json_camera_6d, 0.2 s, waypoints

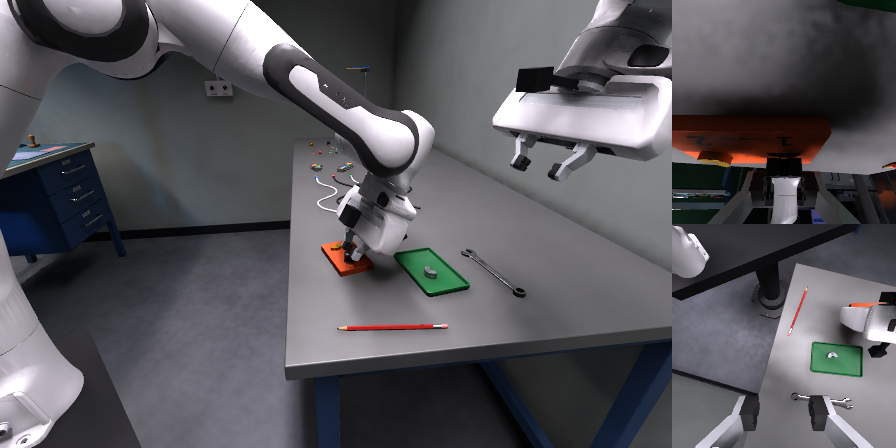R 267 -76 412, -45 87 20, -37 -39 84, 41. L 32 52 652, -45 87 20, 38 39 -84, 28. Camera 366, -2 -90 -43
{"right": {"position": [0.267, -0.076, 0.412], "rotation": [-0.811, -0.308, -0.497, -0.370, -0.388, 0.844], "gripper": 0.041}, "left": {"position": [0.032, 0.052, 0.652], "rotation": [0.808, 0.300, 0.507, 0.381, 0.390, -0.838], "gripper": 0.028}}

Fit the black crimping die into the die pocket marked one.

{"right": {"position": [0.268, -0.076, 0.412], "rotation": [-0.811, -0.308, -0.497, -0.370, -0.388, 0.844], "gripper": 0.041}, "left": {"position": [0.032, 0.055, 0.654], "rotation": [0.808, 0.300, 0.507, 0.381, 0.390, -0.838], "gripper": 0.001}}
